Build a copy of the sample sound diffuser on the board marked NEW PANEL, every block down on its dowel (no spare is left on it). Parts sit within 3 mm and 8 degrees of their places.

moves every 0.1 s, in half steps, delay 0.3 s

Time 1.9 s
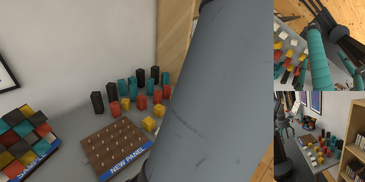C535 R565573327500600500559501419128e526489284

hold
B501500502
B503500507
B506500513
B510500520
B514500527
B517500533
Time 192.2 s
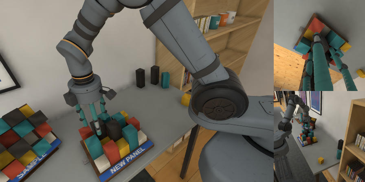C535 R455603347497600499457500590072e502494332

R525458546502504500500
R537466568502506500500
R548474585502506500500
R553486595502506500500
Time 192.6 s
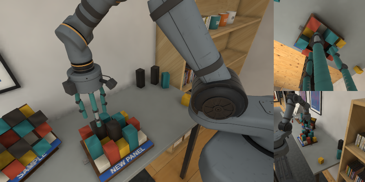C535 R458593351497600499458499591072e508491332

R552494593504506500500
R552500593504508500500
R552504593504508500500
R553506595502508500500
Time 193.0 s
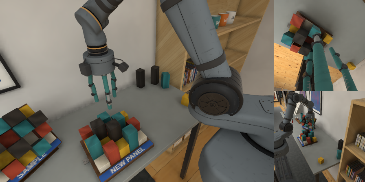C535 R468588369496600501463497593072e516488341

R553506597502508500500
R553504595504506500500
R552504593504506500500
R552504593504508502500
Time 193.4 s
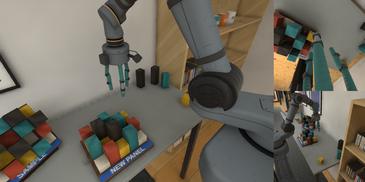C535 R480589390496600503468496595072e522489353

R553506595504508502500
R553506595504508502500
R553506595504508500500
R552504593504506500500
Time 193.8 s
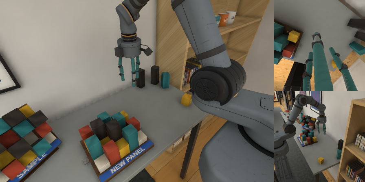C535 R492590410496600506473493596072e527492365

R552504593504506502500
R553506595504508502500
R553506595504508502500
R553506595504506502500
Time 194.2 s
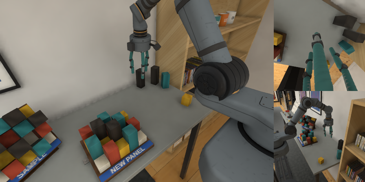C535 R504591430496600508478492597072e533497378

R553504595506506502500
R550504591506508502500
R546506583504506502500
R537510568504506502500
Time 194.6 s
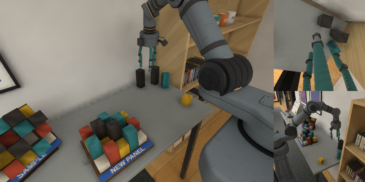C535 R516592451496599510483490598072e540505392

R528514552
R516516531
R507516514
R498510504
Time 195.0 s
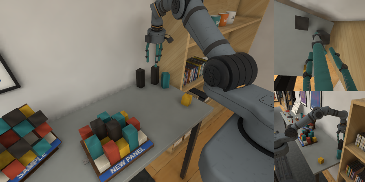C535 R525594467495599512488487598072e546516403

hold
hold
hold
R500516502
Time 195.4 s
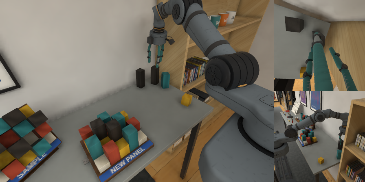C535 R527597470495599513488487598072e546518404

R498532502
R498536502
R500532500
R502526500
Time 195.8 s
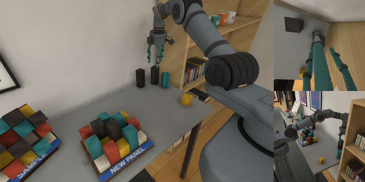C535 R527599470495599513488486598072e546519404

R500520500
R498512500
hold
hold
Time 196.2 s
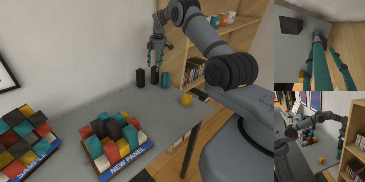C535 R527606470495599513488486598072e546521405

R502498500500500502460
hold
hold
hold
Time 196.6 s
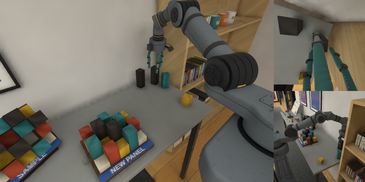C535 R527607470495599513488486598072e546520405

hold
hold
hold
hold
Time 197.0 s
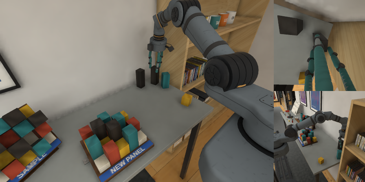C535 R527607470495599513488486598054e546520405

hold
hold
hold
R500490500
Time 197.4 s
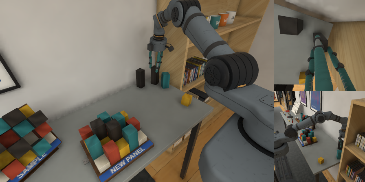C535 R527606470494599513488487598053e546520405

R498478496
R493464482500502500500
R486456465
R476452442498504500500e480444447
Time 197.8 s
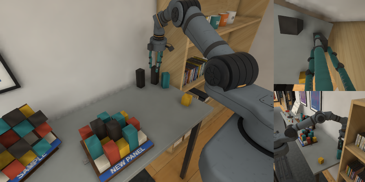C535 R527605470494599513488486598052e546519404

R468456420498506500500
R462460406498508498500
R461464400498508498500
R461470398498506498500
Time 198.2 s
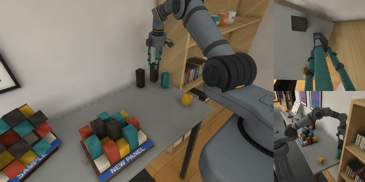C535 R523596461494599513491486599052e543507394

R461472398498506498500
R461474398498508498500
R459476399498508500500
R459476401498508500500
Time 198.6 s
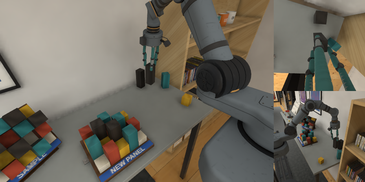C535 R514589439495599514496486599052e537494376

R461474398498508498500
R459474399498506498500
R459474401498506500500
R459476401498508500500
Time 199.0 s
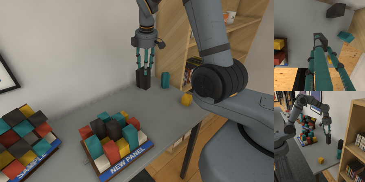C535 R505583418496599514502486599052e534487358

R459476399498508498500
R459476399498506498500
R459474399498506500500
R463476404498508500500
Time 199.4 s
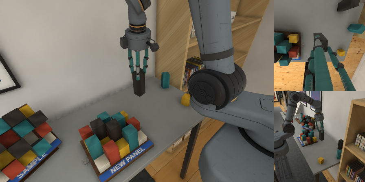C535 R496578396497599514507486599052e532483341

R466480412498506500500e492496444
R471488432500504500500
R478498449500504500500
R488508471
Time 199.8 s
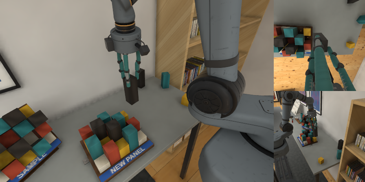C535 R487573375498599514513487598052e531481328

R495512488
R498508496
hold
R500500500
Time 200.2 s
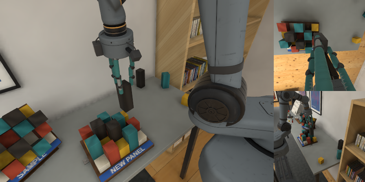C535 R483573365498599514515487598052e530481324

hold
R500500500500502500500
R502500502496506502500
R502502504494508504500
